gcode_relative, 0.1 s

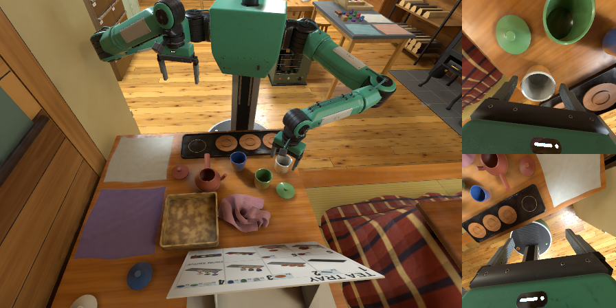R 461 -197 314, 0 0 -100, 0 -100 0, 110. L 571 234 62, -1 0 -100, -50 -87 0, 89. Base. Camera 1134 102 725, -64 -10 -76, -17 98 2

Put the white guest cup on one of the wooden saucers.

T2 G91 G1 X0.4 Y0.1 Z-2.1
